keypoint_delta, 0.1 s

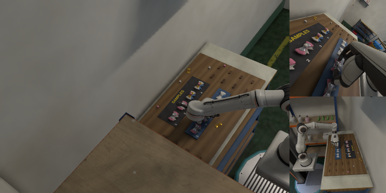R 167 1461 955, -1 100 4, 62 -3 78, 24, tips 24 35 154, 24 98 157, 9 63 94, -14 59 84, -30 57 76. Base. Camera 2332, -9 79 61, 99 12 0

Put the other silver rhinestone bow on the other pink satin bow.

R500495499496500497502500504t499498500i499502500m500500499r500500500l501500500 B500500500
